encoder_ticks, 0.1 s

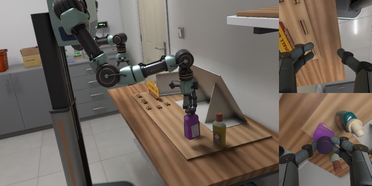R joints 20 13 82 14 -98 -63, 541 -321 190, 8 2 -100, 47 88 6, 25, tips 0 -24 145, 12 18 147, -12 18 147. L joints -36 37 140 29 -96 28, 233 300 215, 0 0 -100, -100 0 0, 49, tips 0 34 146, 12 -33 147, -12 -33 147. Torso joints 918. Base. Camera 344 -1364 667, -2 94 -34, 99 -2 -10
2279,2196,2983,2206,931,1328,25,0,-24,145,12,18,147,-12,18,147,1634,2472,3635,2378,958,2361,49,0,34,146,12,-33,147,-12,-33,147,918,0,0,2048

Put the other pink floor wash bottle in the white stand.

2218,2256,3110,2299,945,1361,11,0,-7,138,12,5,142,-12,5,142,1634,2473,3635,2379,959,2362,50,0,34,146,12,-33,147,-12,-33,147,918,0,0,2048
